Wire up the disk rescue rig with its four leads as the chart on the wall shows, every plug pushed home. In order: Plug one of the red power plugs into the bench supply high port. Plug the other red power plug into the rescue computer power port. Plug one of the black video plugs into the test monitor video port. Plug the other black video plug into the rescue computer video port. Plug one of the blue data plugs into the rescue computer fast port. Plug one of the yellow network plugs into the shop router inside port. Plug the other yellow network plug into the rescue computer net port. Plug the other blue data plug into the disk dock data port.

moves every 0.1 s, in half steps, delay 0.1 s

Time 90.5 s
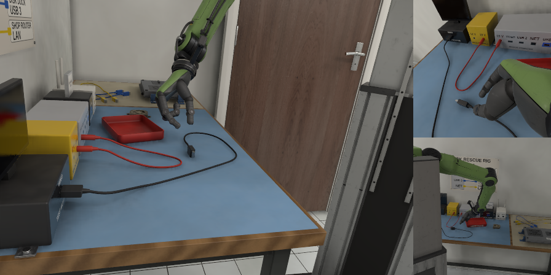C519 R490549425546573450413525457008t515530624i515563625m507543574r490540566e521448484

R510514464501508512500
R512516456501512514500
R510516460504512514500
R510516460504514514500
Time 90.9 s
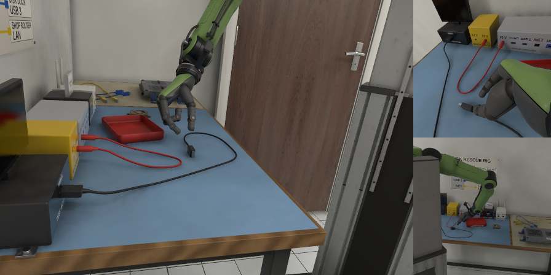C519 R491551419539577448410520462008t515530624i515563625m507543574r490540566e524453485

R510516464504514514500
R507518479502510510500
R504520493501506507500
R501520498500504504500
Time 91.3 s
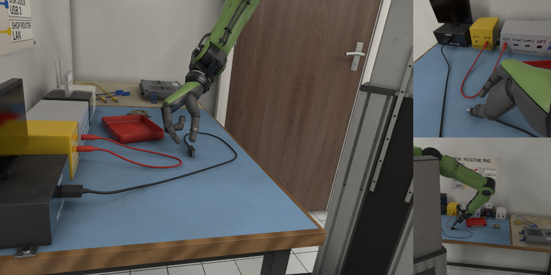C519 R492556412526581447405512471008t515530624i515563625m507543574r490540566e533463486

R501514498
R504508502
R507506504t497499500
R512506504500500500500t495498500
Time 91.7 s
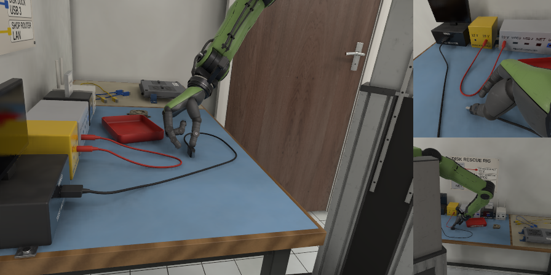C519 R492557412525581447405511472007t519531624i515563625m507543574r490540566e534464486

R513506505501498498500
R513508505t494498500
R510508503t495500500
R509506505t496501500
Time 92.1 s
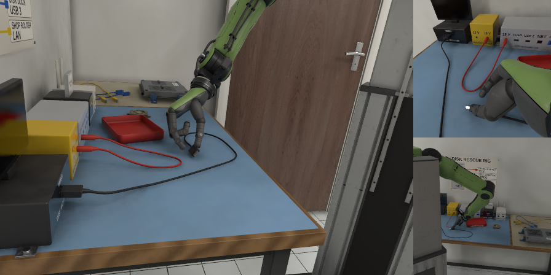C519 R495558413526581448405512471010t516528624i515563625m507543574r490540566e535464486

R511508506
R512512507t497504500
R511514506
R512508504t501502500
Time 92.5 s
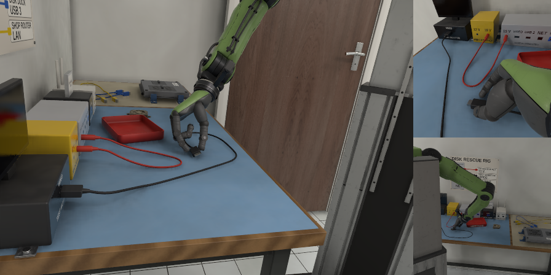C519 R498560414526581448405512471009t512529625i515564625m507543574r490540566e538466487

R512502504t502501499
R512502504501500498500t503501499i500499500
Rt502500500
Rt501501500
